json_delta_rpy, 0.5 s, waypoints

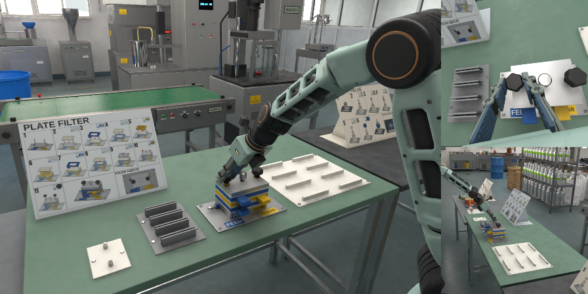R 622 14 134, 60 4 -80, 6 -100 0, 34. Base. Camera -54 510 577, 76 -52 -39, -56 -83 2

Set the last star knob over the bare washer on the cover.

{"arm": {"position": {"x": -0.3, "y": -0.1, "z": 1.0}, "rotation": {"roll": 0.1, "pitch": -0.1, "yaw": 0.2}, "grip": 0.34}, "base": {"forward": 0.1, "left": 0.3, "turn_left": 0.0}}
